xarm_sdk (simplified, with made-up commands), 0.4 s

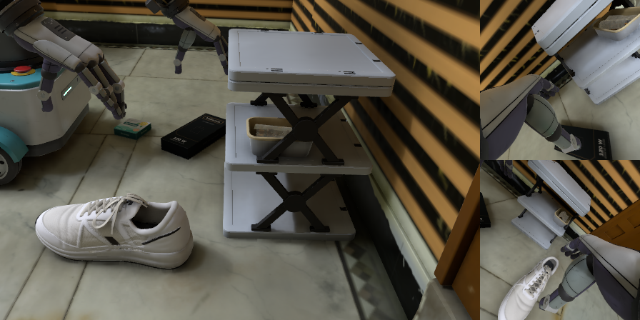R 279 -355 268, 0 0 -100, 100 0 0, 93, tips 15 -10 122, 21 103 119, 4 105 123, -13 105 119, -28 101 98. L 449 -43 228, 0 0 -100, -100 0 0, 93, tips 15 10 122, 21 -103 119, 4 -105 123, -13 -106 119, -28 -102 98. Camera 494 -940 528, 5 86 -52, 100 -3 5
right.set_servo_cartesian([278.9, -354.5, 267.6, -180.0, 0.1, 90.0])
right.set_gripper_position(850)
right.move_thumb(14.8, -9.7, 122.0)
right.move_index(21.3, 103.4, 119.1)
right.move_middle(3.9, 105.1, 122.9)
right.move_ring(-12.6, 105.3, 119.5)
right.move_little(-28.4, 101.5, 98.4)
left.set_servo_cartesian([448.7, -42.6, 227.6, 179.9, 0.1, -90.0])
left.set_gripper_position(850)
left.move_thumb(15.0, 9.7, 122.0)
left.move_index(21.3, -103.4, 119.1)
left.move_middle(4.0, -104.9, 122.9)
left.move_ring(-12.6, -105.6, 119.4)
left.move_little(-28.4, -101.5, 98.4)

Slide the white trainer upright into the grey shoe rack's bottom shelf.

right.set_servo_cartesian([281.6, -357.6, 256.0, -177.8, -8.9, 84.7])
left.set_servo_cartesian([439.0, 8.6, 227.8, 180.0, 0.1, -90.0])
